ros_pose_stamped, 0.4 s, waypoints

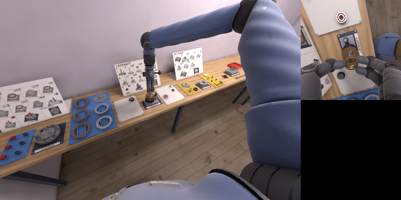R 771 -119 960, -3 0 -100, -100 6 3, 26, tips 0 -25 158, 15 23 160, -15 23 160. Camera 137 -18 1478, 70 -12 -71, -17 -99 0
pose: {position: {x: 0.7711, y: -0.1186, z: 0.9601}, orientation: {x: 0.684, y: -0.730, z: -0.011, w: 0.009}}
gripper: {position: 0.0257}
thumb: {thumb_x: 0.0000, thumb_y: -0.0254, thumb_z: 0.1578}
index: {index_x: 0.0152, index_y: 0.0228, index_z: 0.1602}
middle: {middle_x: -0.0152, middle_y: 0.0228, middle_z: 0.1601}

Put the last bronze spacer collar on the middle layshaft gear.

pose: {position: {x: 0.7727, y: -0.1182, z: 0.9420}, orientation: {x: 0.684, y: -0.730, z: -0.012, w: 0.009}}
gripper: {position: 0.0114}
thumb: {thumb_x: 0.0000, thumb_y: -0.0147, thumb_z: 0.1533}
index: {index_x: 0.0152, index_y: 0.0126, index_z: 0.1557}
middle: {middle_x: -0.0152, middle_y: 0.0127, middle_z: 0.1556}
